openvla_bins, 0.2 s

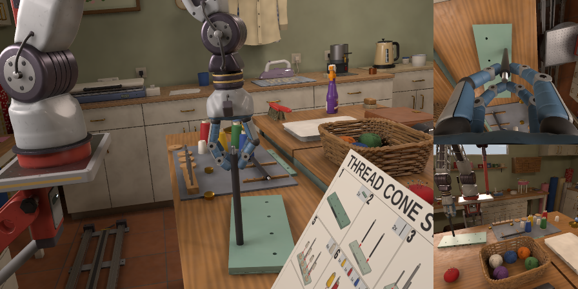R 36 32 826, 8 96 27, -100 6 7, 9, tips 18 -13 146, 18 12 146, -18 6 143, -18 -5 144. Base. Camera 458, -8 -96 -27

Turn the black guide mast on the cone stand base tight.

127 128 128 127 120 126 0 129 115 134 129 146 138 128 139 134 128 116 135 128 128 128
